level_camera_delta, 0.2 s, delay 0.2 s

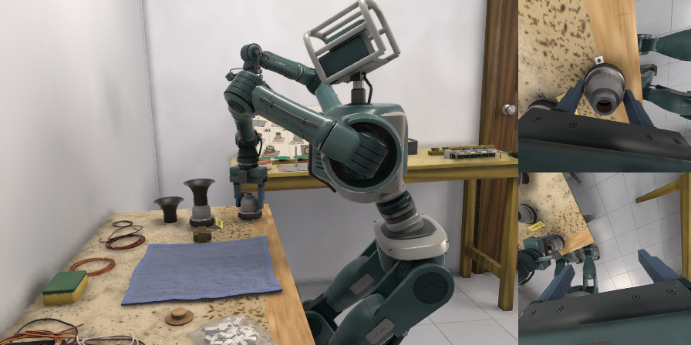R -23 103 1572, 0 100 0, 9 0 100, 110. L -46 372 1333, -1 100 0, 92 1 -40, 67. Base. Camera 422, -1 20 98, 100 4 0

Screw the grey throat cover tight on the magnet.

L500500500500500500482 B500500500
